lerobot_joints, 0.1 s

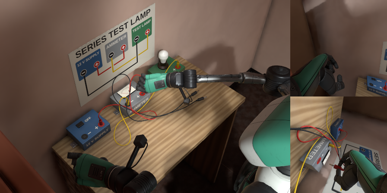R joints 75 46 -72 95 34 -29 -32, 702 -128 126, 89 -20 -41, 22 98 0, 0, tips 17 36 106, 18 57 108, 6 45 62, -10 43 56, -22 42 50. L joints 41 37 17 138 31 -104 54, 478 331 334, 63 -24 -74, -69 -60 -40, 11, tips 17 -28 106, 17 -66 108, 6 -43 74, -10 -40 66, -21 -39 59. Torso joints 220. Base. Camera 26 575 1153, 45 -48 -76, -74 -68 -1
{"right_j1.pos": 75.5, "right_j2.pos": 45.6, "right_j3.pos": -71.8, "right_j4.pos": 94.8, "right_j5.pos": 33.8, "right_j6.pos": -28.7, "right_j7.pos": -31.7, "right_grip.pos": 0, "right_thumb_x.pos": 17.3, "right_thumb_y.pos": 36.1, "right_thumb_z.pos": 105.8, "right_index_x.pos": 18.4, "right_index_y.pos": 57.2, "right_index_z.pos": 108.0, "right_middle_x.pos": 6.1, "right_middle_y.pos": 45.0, "right_middle_z.pos": 62.2, "right_ring_x.pos": -9.8, "right_ring_y.pos": 43.0, "right_ring_z.pos": 55.5, "right_little_x.pos": -21.6, "right_little_y.pos": 42.4, "right_little_z.pos": 50.1, "left_j1.pos": 41.3, "left_j2.pos": 37.2, "left_j3.pos": 17.0, "left_j4.pos": 137.8, "left_j5.pos": 30.8, "left_j6.pos": -103.7, "left_j7.pos": 54.3, "left_grip.pos": 12, "left_thumb_x.pos": 16.8, "left_thumb_y.pos": -28.2, "left_thumb_z.pos": 106.2, "left_index_x.pos": 17.4, "left_index_y.pos": -65.7, "left_index_z.pos": 107.7, "left_middle_x.pos": 6.5, "left_middle_y.pos": -43.2, "left_middle_z.pos": 74.2, "left_ring_x.pos": -9.5, "left_ring_y.pos": -40.4, "left_ring_z.pos": 65.5, "left_little_x.pos": -21.4, "left_little_y.pos": -39.4, "left_little_z.pos": 59.5, "t1.pos": 219.7, "forward.pos": 0.0, "left.pos": 0.0, "turn_left.pos": 0.0}

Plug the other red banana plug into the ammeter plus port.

{"right_j1.pos": 75.8, "right_j2.pos": 44.2, "right_j3.pos": -72.3, "right_j4.pos": 91.9, "right_j5.pos": 33.7, "right_j6.pos": -26.8, "right_j7.pos": -32.9, "right_grip.pos": 0, "right_thumb_x.pos": 20.3, "right_thumb_y.pos": 56.1, "right_thumb_z.pos": 92.8, "right_index_x.pos": 22.4, "right_index_y.pos": 38.2, "right_index_z.pos": 95.0, "right_middle_x.pos": 6.1, "right_middle_y.pos": 45.6, "right_middle_z.pos": 61.6, "right_ring_x.pos": -10.2, "right_ring_y.pos": 43.6, "right_ring_z.pos": 55.2, "right_little_x.pos": -21.8, "right_little_y.pos": 42.6, "right_little_z.pos": 49.9, "left_j1.pos": 41.4, "left_j2.pos": 37.2, "left_j3.pos": 17.0, "left_j4.pos": 137.8, "left_j5.pos": 30.8, "left_j6.pos": -103.8, "left_j7.pos": 54.4, "left_grip.pos": 12, "left_thumb_x.pos": 16.3, "left_thumb_y.pos": -27.5, "left_thumb_z.pos": 106.4, "left_index_x.pos": 17.4, "left_index_y.pos": -65.9, "left_index_z.pos": 107.4, "left_middle_x.pos": 6.5, "left_middle_y.pos": -43.5, "left_middle_z.pos": 73.9, "left_ring_x.pos": -9.6, "left_ring_y.pos": -40.4, "left_ring_z.pos": 65.6, "left_little_x.pos": -20.9, "left_little_y.pos": -39.4, "left_little_z.pos": 58.8, "t1.pos": 219.8, "forward.pos": 0.0, "left.pos": 0.0, "turn_left.pos": 0.0}
